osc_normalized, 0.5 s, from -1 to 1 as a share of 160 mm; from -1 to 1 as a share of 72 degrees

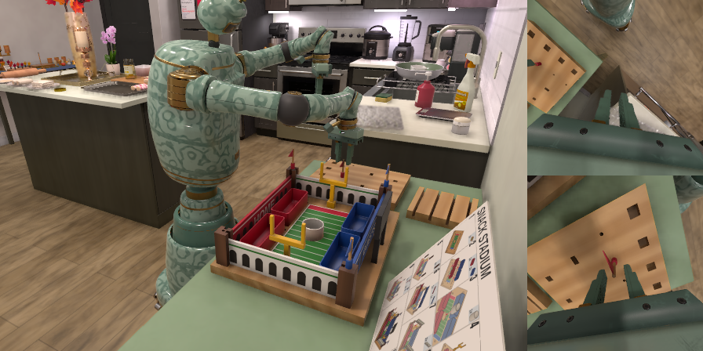R 545 -12 93, 1 1 -100, -86 51 0, 31. L 429 266 266, -1 -1 -100, -25 97 0, 15. Base. Camera 515 -1220 566, -19 89 -41, 98 21 0

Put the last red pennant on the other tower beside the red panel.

[0.015, -0.005, -0.275, -0.010, 0.006, -0.007, 0.43, 0.000, 0.000, 0.000, 0.000, 0.000, 0.000, 0.72, 0.000, 0.000, 0.000]
